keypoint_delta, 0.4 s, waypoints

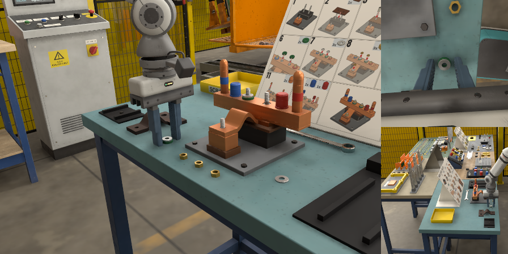R -62 257 619, 0 100 -1, -79 0 -62, 32. Base. Camera 1120, -2 36 93, 100 6 0

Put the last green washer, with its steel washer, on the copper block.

R500501499475499482525499521 B500500500
